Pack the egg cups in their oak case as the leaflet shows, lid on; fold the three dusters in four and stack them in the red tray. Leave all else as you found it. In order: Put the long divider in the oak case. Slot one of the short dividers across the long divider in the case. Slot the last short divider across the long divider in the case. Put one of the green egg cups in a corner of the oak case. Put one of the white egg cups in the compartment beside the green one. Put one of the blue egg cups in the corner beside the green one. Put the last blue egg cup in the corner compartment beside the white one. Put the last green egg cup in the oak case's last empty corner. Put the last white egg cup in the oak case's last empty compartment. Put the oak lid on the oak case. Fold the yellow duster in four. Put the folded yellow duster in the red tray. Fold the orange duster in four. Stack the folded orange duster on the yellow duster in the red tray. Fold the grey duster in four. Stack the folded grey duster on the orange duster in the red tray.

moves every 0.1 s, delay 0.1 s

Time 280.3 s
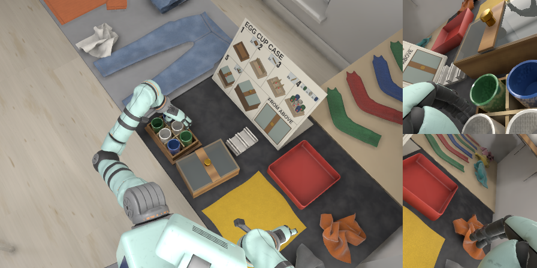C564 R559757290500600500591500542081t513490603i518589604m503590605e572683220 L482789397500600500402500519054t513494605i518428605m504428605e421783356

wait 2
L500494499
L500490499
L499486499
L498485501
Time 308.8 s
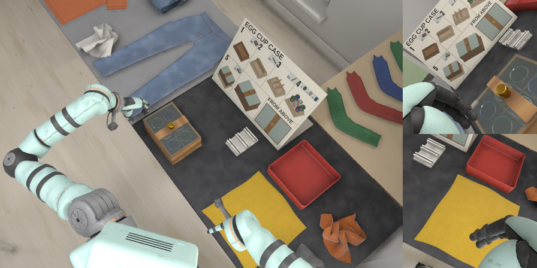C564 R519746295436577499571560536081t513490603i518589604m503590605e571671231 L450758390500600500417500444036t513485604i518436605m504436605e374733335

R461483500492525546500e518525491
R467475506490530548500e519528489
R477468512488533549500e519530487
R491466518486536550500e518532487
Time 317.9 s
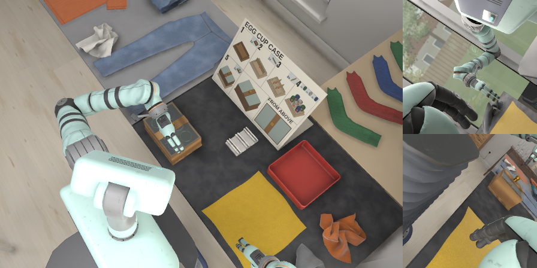C564 R543783278500600500442500581081t513490603i518589604m503590605e543761194 L485759362540584462460553575036t513485604i518436605m504436605e391755391

L508502493499500503500
L515504488498500505500e520508507
L521506482498500507500e529511509
L526508475498500509500e537509511
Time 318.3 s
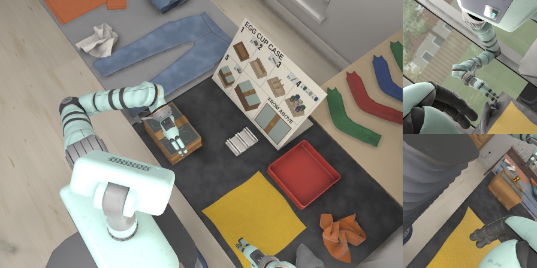C564 R543783278500600500442500581081t513490603i518589604m503590605e543761194 L488760359536585461457552574036t513485604i518436605m504436605e396756393

L530508468499500511500e545506513
L531508462501501512500e553501514
L530508457503501512500e559496514
L527509454506501511500e562489512
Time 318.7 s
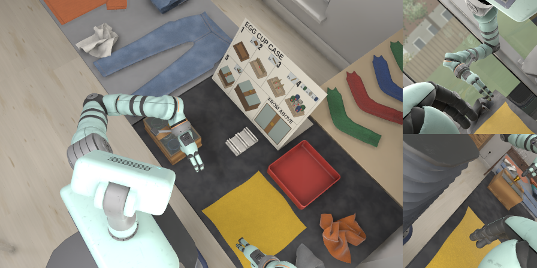C564 R543783278500600500442500581081t513490603i518589604m503590605e543761194 L503765343519590460449544574036t513485604i518436605m504436605e422758401

L523510453508501510500e564482510
L518512455510500509500e563474507
L512514460512499507500e559469503
L507515468513499504500e553464500
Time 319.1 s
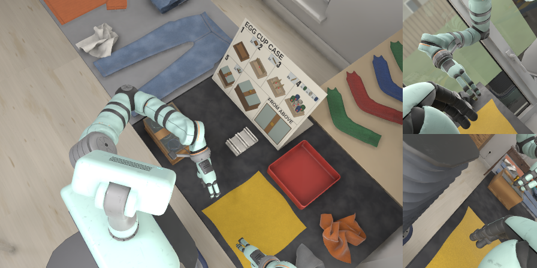C564 R543783278500600500442500581081t513490603i518589604m503590605e543760194 L512772324503596472444525579036t513485604i518436605m504436605e450748404

L503516477513499502500e546462498
L501516485512499501500e539463495
L500514492511499501500e531466494
L499511497509499500500e524471494
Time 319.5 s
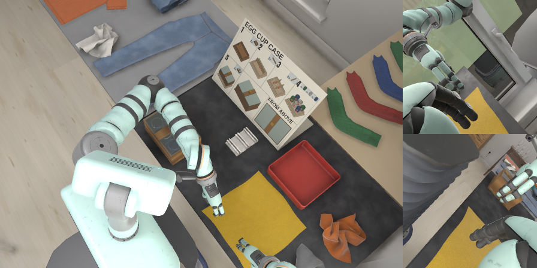C564 R543784278500600500442500581081t513490603i518589604m503590605e543761194 L514779316500599489443509581036t513485604i518436605m504436605e464735403

L499508500507499499500e516478495
L499505501504499499500e510486496
L499501501502500500500e504493498
Le501499499
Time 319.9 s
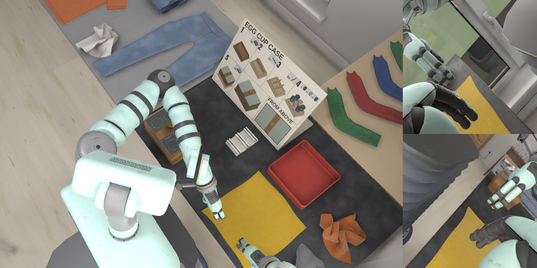C564 R543783278500600500442500581081t513490603i518589604m503590605e543760194 L515783316500600499441501581036t513485604i518436605m504436605e472726401

hold
hold
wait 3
L498499501
L498499502
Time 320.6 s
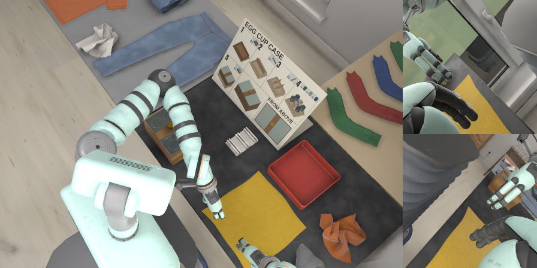C564 R543784278500600500442500581081t513490603i518589604m503590605e542760194 L514783316500600500442500581036t513485604i518436605m504436605e472725401

hold
hold
hold
R499501500t500501500i500499500 L498501499
R499504500t500508502i500495501m500497500 L498504499
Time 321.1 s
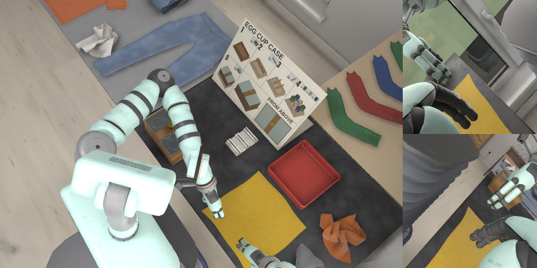C564 R543784278500600500442500581081t513490603i518589604m503590605e542761194 L514784316500600500441500581036t513485604i518436605m504436605e472726401

R499507499t500502501i500499501m500498500 L499506500
R498508499t500505501i500495501m500495500 L499508500
R498509499t500505500i500494500m500495500 L499509500
R499509500m500493500 L499509500
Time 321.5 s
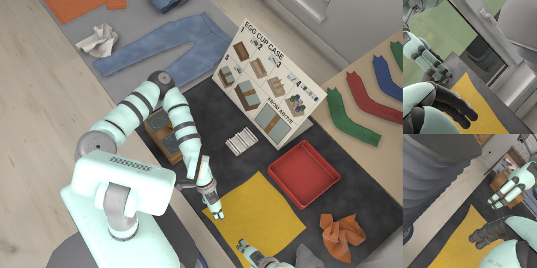C564 R543787278500600500442500581078t513495605i518584605m503586605e540763193 L514787316500600500442500581036t513485604i518436605m504436605e471729401

R499509500t500504500i500496500 L498509500
R499509499t500504500i500495500m500495500 L498510500
R498509499t500504500i500494500m500495500e493509502 L499509500
R498509499t500504500i500495500m500495500e493509503 L499509499
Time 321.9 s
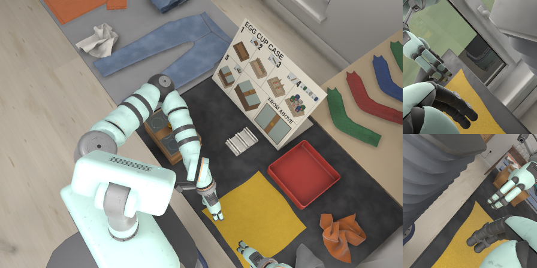C564 R543792278500600500442500581067t513500605i518578605m504580605e538765193 L514791316500600500442500581036t513485604i518436605m504436605e471732401

R499508499t500504500i500495500m500495500e494507502 L499509499
R499508499500499500500t500507500i500495500m500495500 L499509500
R499509499t500504500i500495500m500495500 L498509500
R499509500t500506500i500495500m500493500 L499509500
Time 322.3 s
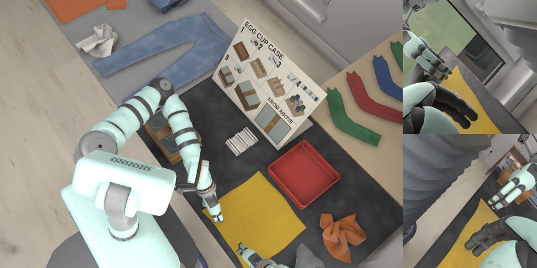C564 R543797277500600500441500581053t513506605i518571605m504573605e534769194 L514797316500600500442500581036t513485604i518436605m504436605e470736400

R499509500i500495500m500495500 L499509500500500499500
R499509499t500504500i500495500m500495500 L498509500
R499506499t500504500m500495500 L499507500
R498503500t500504500 L499504500
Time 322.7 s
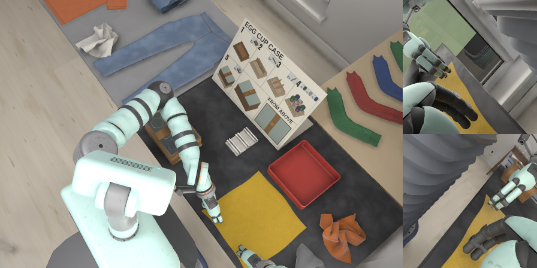C564 R543801277500600500441500581043t513511605i518565605m504567605e532770194 L514801316500600500442500581036t513485604i518436605m504436605e469739399

R499501500i500497500m500499500
Rt500512498i500492499m500496499
R499499500t500502500i500499500m500499500
Rt500499500i500503500m499500500
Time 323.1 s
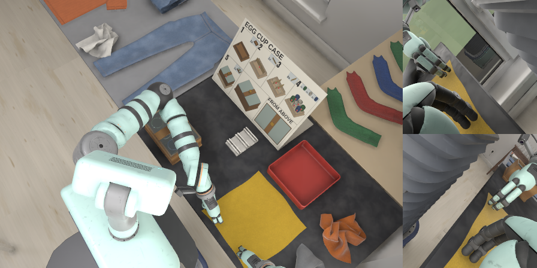C564 R543802277500600500441500581034t513516604i517561605m504564605e531771194 L514802316500600500442500581036t513485604i518436605m504436605e469740399

Rm500502501
Rm500501500
L499499500
R499500500 L499500500
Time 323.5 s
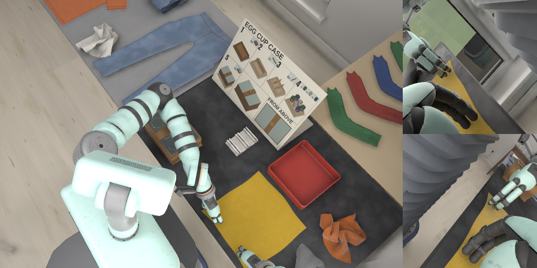C564 R543802277500600500441500581036t513515604i518564605m503564605e531771194 L514802316500600500442500581036t513485604i518436605m504436605e469740399

R499501500
R499501500 L499500499
R499501500
R499501500 L499500500
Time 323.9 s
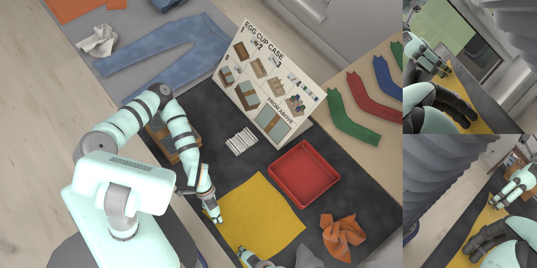C564 R543803277500600500441500581036t513515604i518564605m503563605e531771194 L514803316500600500442500581036t513485604i518436605m504436605e469741399

R499501500
hold
Rt500503500i500499500 L500500500t500498500i500501500
R499501500t501511498i500494499m500497499 L500500499t501491499i500506499m500503499
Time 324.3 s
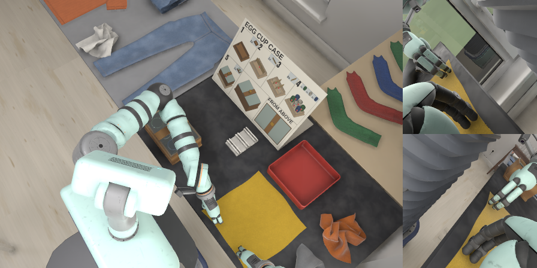C564 R543803277500600500441500581036t513515604i517564605m503563605e531771194 L514803316500600500442500581036t513485604i518436605m504436605e469741399

R498501501t502522495i500487498m500493499 L500500498t500496500i500504500m500504500
Rt503532488i500479494m500489497 Lt501489498i500507499m500504499
R498500501t503529487i499479493m500489497 L500499499t502479493i500514496m500508498
R498500501t501516493i499486495m500491498 L501500498t503470488i499521493m500511497
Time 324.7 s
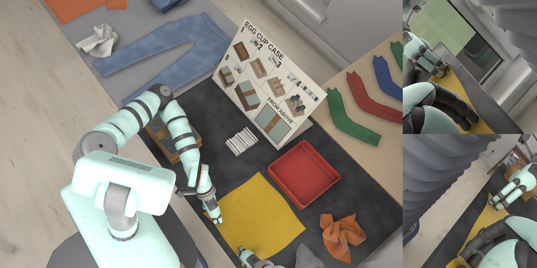C564 R543804277500600500441500581001t515538598i518550602m503555603e531772195 L514803316500600500442500581023t513476603i518442605m504440604e470741398

R498500502t501509497i500490497 L501500498i499517494m500510497
R498500502t501506499i500492498m500498501 L500500498t501487495i500510497m500507499
Ri500491498m500499501 Lt498516507i501492503m500496503
R498501501t500504500i500492499 L500500499t499513506i501494502m500495503
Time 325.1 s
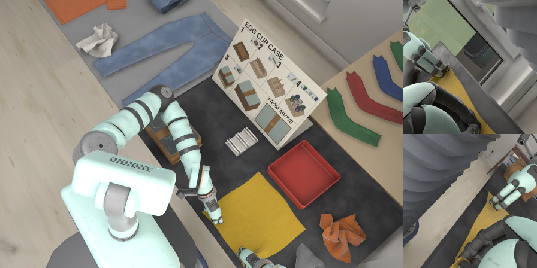C564 R542804278500600500441500581000t514540599i517550603m503549602e531772195 L515804315500600500442500581000t514458598i517452602m504451602e470742398

R498501502i500492498m500498500 L500501498t500504503i500500501m500499502
R498502502t500504499 L500502498t500506502i500496502m500498502
R498502501t500508497i499490497m500497500 L500502499t501496500i500500501m500500501
R498501501i499491497 L501502499t502484494i500507498m500503499
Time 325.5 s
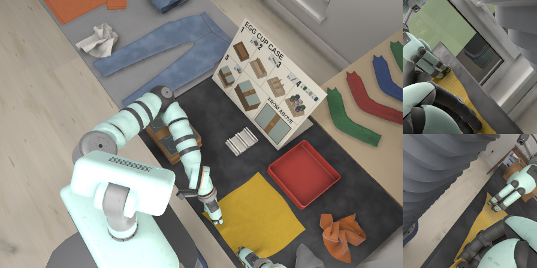C564 R542804279500600500441500581000t514539600i518549604m503548603e531772196 L515804314500600500442500581004t513467602i518451604m504450604e471742397

R498501502t502516492i499485493m500495498 L501501498t504474487i499514494m500507497
R498502502t502520490i499483492m501493497 Lt503477487i499514494m500507497
Rt503522488i500481491m501492497 L500501499i499513494m500506498
R498501501t502522487i498480490 L501501498t504483490i500514494
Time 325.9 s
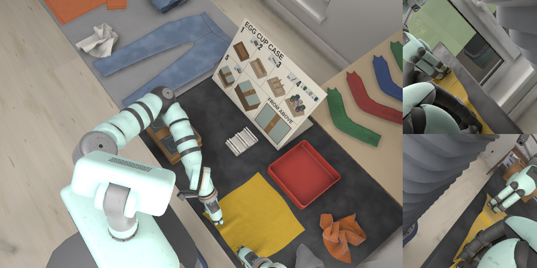C564 R541804279499600500441500581000t516539601i521548605m504545603e531772196 L516804313500600500442500581000t512457599i517454603m504454602e472743397

R499499500500500500500t501523487m500493497 L499499500t501508506i501498503m500500503
Ri498478490 Li499498503m500500503
Rt502523486i498478489 Lt500506505i497498503m500501502
Ri498477489m500493497 Lt501500502i499502501m500504501
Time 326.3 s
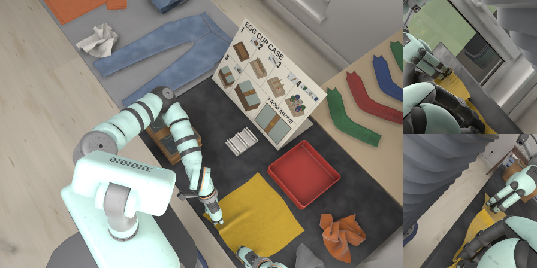C564 R541803279499600500441499581000t515540601i518549605m504544603e531772196 L516803313500600500442500581000t511460603i518455605m504454605e472742397

Rm501492496 Li500504500m500505500
Rt503524485 Li500505499m500505500
Ri499477488 Li500506499m500506500
Lt502492498i499504499m500503499
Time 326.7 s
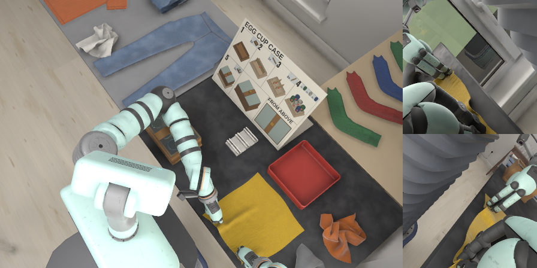C564 R541803279499600500441499581000t515540601i518549605m505544603e531772196 L516803313501600500442500581000t511462605i519457606m503457606e472742397

Lt504479492i498512495m501506497
Lt506468484i496520490m501510494
Lt507466480i496522487m501511493
Li495519489
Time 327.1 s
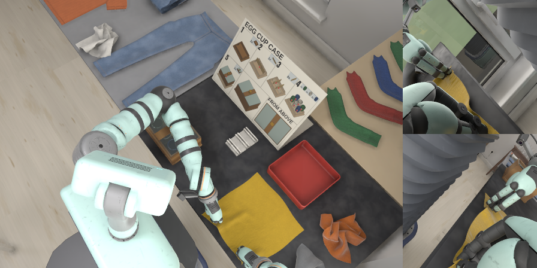C564 R541803279499600500441499581000t515540601i518549605m505544603e531772196 L516804313501600500442500581000t512457604i519461605m504459605e472742397

Li496519489
Lt506471482
Lm501510494
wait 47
L499496500t506473484i497518490m501509495
L499493500t505476486i497516491
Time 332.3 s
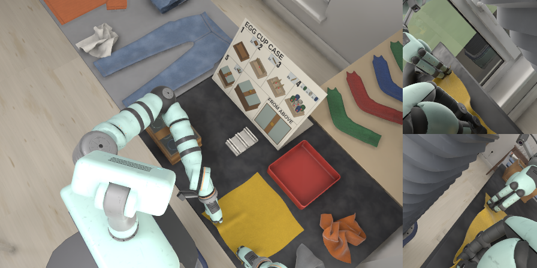C564 R541803280499600500441499581000t515540601i518548605m505544603e531772196 L516803313500600500441500581000t512455603i518461604m503460604e472742397

L499493500t504484491i498511494m501505497
L499495500t502497498i499504498m500501499
L500497500500498500500t501512501i500492501m500493500
L500498500500496500500t500509501i501496502m500498501
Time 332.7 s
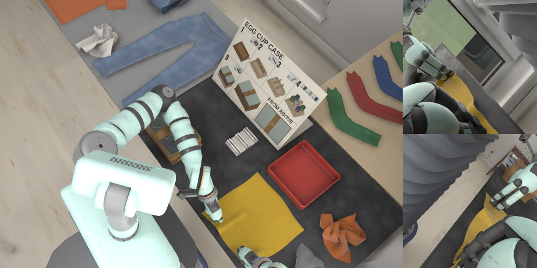C564 R541803280499600500441499581000t515540601i518548605m505544603e531772196 L516802313500600500442500581000t511456603i518461604m503459605e472741397

L499499500500495500500t500514501i502491502m500493501
L499499500500495500500t500512502i502493502m499496502
L500499500500495500500t500516502i502486503m499490502
L500499499500496500500t500508501i502492502m500498501
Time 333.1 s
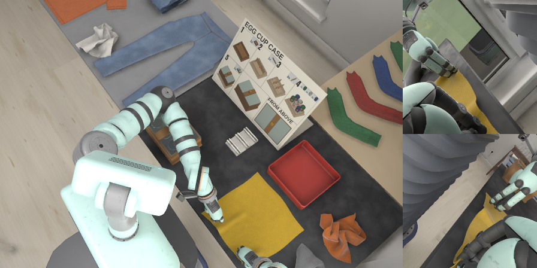C564 R541803280499600500441499581000t515540601i518548605m505544603e531772196 L516801314500600500436500577000t510462602i519458606m503454605e471743397

L499499499500497500500t500508500i501489501m501494500
L499499500500498500500t501510501i500489500m501491500
L499500500t501515501i499485500m500486500
Lt501515501i499484499m500485500
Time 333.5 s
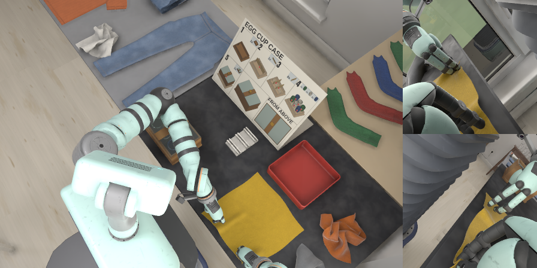C564 R541803280499600500441499581000t515540601i518548605m505544603e531772196 L516801313500600500432500574015t511475603i520447608m503447606e471744397

L499500500i499489498
L499501500
L499501500t501502500i499498498
L499501500
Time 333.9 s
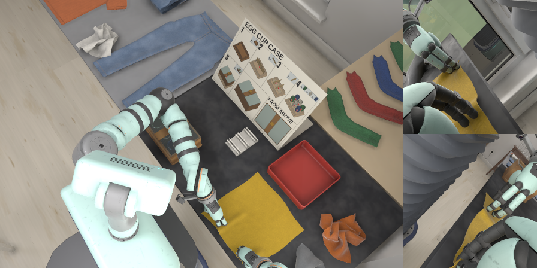C564 R541803280499600500441499581000t515540601i518548605m505544603e531772196 L516802313500600500432500574043t512489604i519433606m503433606e470745396

hold
hold
hold
L499499500499499499500
L499500500497499497500
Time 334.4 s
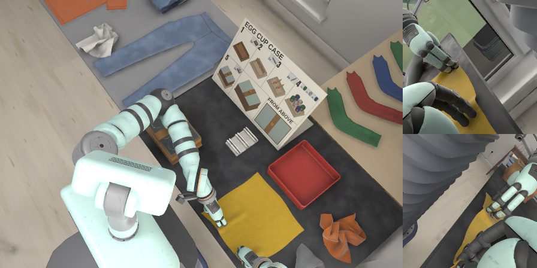C564 R541803280499600500441499581000t515540601i518548605m505544603e531772196 L516803313500600500432500574045t513489604i518432605m503432606e470745396

L499501500497500497500
hold
L499500500
L499501500
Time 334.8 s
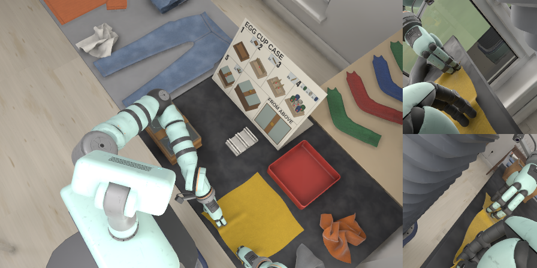C564 R541803280499600500441499581000t515540601i518548605m505544603e531772196 L516803313503600497432504573045t513490604i518432605m503432606e468747397

Lt500499500
L499501500
L499502500t500496500i500502500m500502499
Lt500490500i499506500m500504499
L499501500t501484498i499510499m501506499
Lt501483498i499510499m501506499
L500501499t501486497i500509499m500506499
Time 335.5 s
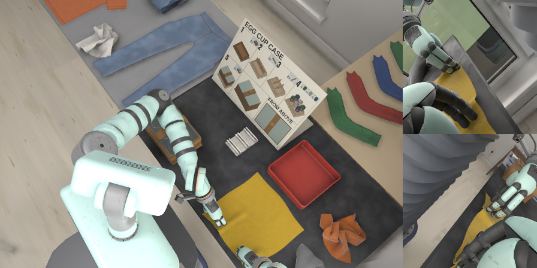C564 R541803280499600500441499581000t515540601i518548605m505544603e531772196 L516803313503600497432504573034t512483604i517437605m503436605e468747397

Lt500509502i501495501m500498501
L499500499i501494501m500499501
L499501499t499515503m500498501
Li500500501m500502500
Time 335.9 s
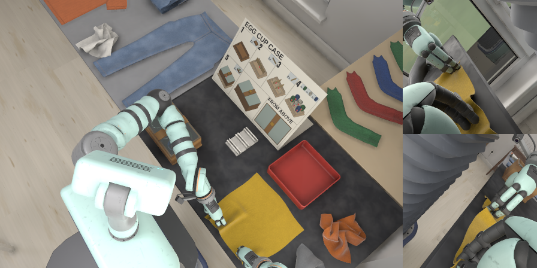C564 R541803279499600500441499581000t515540601i518548605m505544603e531772196 L516803313503600497432504573026t513477604i518439605m504438605e468747397

Li500502500
Lt500503501i500501500m500501500
Lt500495499i500503499m500501499
Lt501490498i500505499m500502499
L500502500t501485496i499508498m500504499
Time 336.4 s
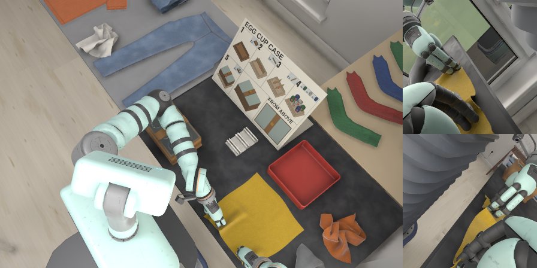C564 R541803280499600500441499581000t515539601i518548605m505544603e531772196 L516803313503600497432504573026t513479604i518440605m504440605e468747397

Lt501486496i499508498m500504499
Lt501490497i500506498m500504499
Li500504500m500504500
L498501500t500498500i500502500
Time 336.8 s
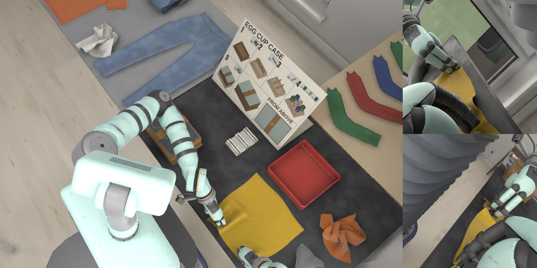C564 R541803280499600500441499581000t515539601i518548605m505544603e531772196 L517804313503600497432504573005t514464600i517449603m504444603e468748396

Lt500501501
L499501500t500503502i500499501m500500501
Lm500500501
L499502500t500503502
L499502500t500498500i500502500m500502500
Lt500496499i500503500
Lt501493498i500505499m500503500
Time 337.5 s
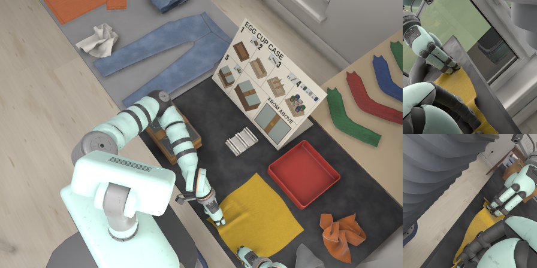C564 R541803280499600500441499581000t515539601i518548605m505544603e531772196 L517804313503600497432505573003t514465602i517450604m504447604e468748396

L499501500t501492497i500506498m500504499
hold
L500502499t501492497i500506498m500503499
hold
hold
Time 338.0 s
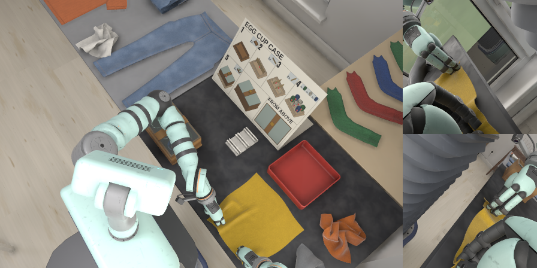C564 R541803280499600500441499581000t515539601i518548605m505544603e531772196 L517804313503600497432505573001t514464602i517451604m504450604e468748396

L499501500
L500501499
hold
L499502500i500507498
L499502500
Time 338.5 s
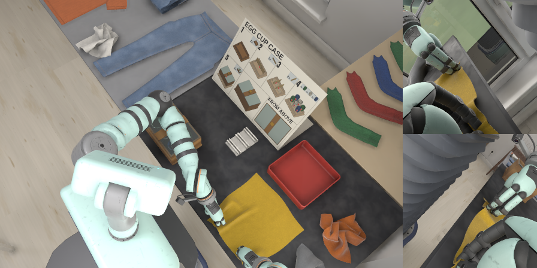C564 R541803280499600500441499581000t515539601i518548605m505544603e531772196 L517804312503600497432504573001t513464602i517450604m504450604e468748396

hold
Lt501491497
hold
Lm500503500
hold
Lm500503499
hold
R500497500 L499500500
R500492500 L500495500
R501485501 L501487501500501500500
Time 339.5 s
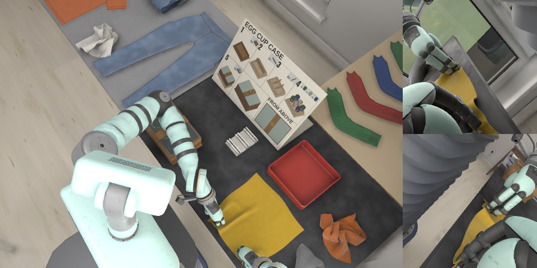C564 R541802280499600500441500581000t515539601i518548605m505544603e532772196 L517803312503600497432504573000t513464602i518451604m504451604e469747396

R503479502 L503480503501502500500t501491496i499507498
R505477504 L505477504501502500500
R507477506 L508477506500502500500
R510479507e519492509 L511478508500502501500m500503499
